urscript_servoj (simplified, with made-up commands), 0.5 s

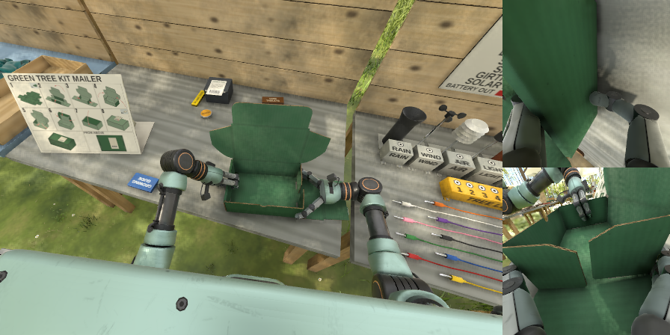R joints 11 12 70 90 -95 -2, 455 -106 32, -4 98 -19, 99 1 -14, 126, tips 0 -94 133, 12 96 133, -12 97 132. L joints 0 2 109 34 -93 -86, 462 122 22, 21 -53 -82, 11 84 -52, 10, tips 0 13 127, 12 -14 131, -12 -14 131. Torso joints 711. Base. Head 7 56. Camera 123 8 660, 55 7 -83, 12 -99 0
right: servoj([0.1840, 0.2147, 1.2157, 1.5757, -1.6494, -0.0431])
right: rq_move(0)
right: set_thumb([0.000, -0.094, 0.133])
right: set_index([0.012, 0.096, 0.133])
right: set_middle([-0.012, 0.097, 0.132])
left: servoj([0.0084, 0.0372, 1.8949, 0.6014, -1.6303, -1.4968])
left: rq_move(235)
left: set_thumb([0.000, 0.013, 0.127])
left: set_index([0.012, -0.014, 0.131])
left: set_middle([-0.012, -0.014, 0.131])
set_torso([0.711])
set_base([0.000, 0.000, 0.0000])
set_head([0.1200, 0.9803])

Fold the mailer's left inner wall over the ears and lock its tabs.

right: servoj([0.1863, 0.2126, 1.2122, 1.5731, -1.6511, -0.0447])
right: set_thumb([0.000, -0.089, 0.136])
right: set_index([0.012, 0.090, 0.137])
right: set_middle([-0.012, 0.096, 0.132])
left: servoj([0.0085, 0.1560, 1.8154, 0.8992, -1.5380, -1.5300])
left: rq_move(255)
left: set_thumb([0.000, 0.000, 0.119])
left: set_index([0.012, -0.003, 0.125])
left: set_middle([-0.012, -0.003, 0.125])
set_base([0.000, 0.000, -0.0001])
set_head([0.1181, 0.9800])
